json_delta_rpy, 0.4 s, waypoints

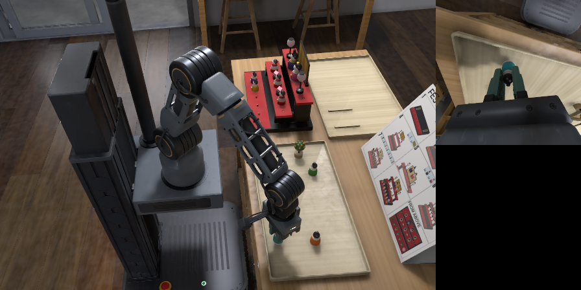R 321 -298 63, -1 0 -100, -42 91 0, 17. Base. Camera 175 -831 962, 0 70 -72, 100 -6 -6

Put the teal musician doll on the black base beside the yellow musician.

{"arm": {"position": {"x": -1.5, "y": 105.1, "z": 11.4}, "rotation": {"roll": 0.1, "pitch": -0.2, "yaw": 25.4}, "grip": 0.12}, "base": {"forward": 0.1, "left": 0.0, "turn_left": 0.0}}
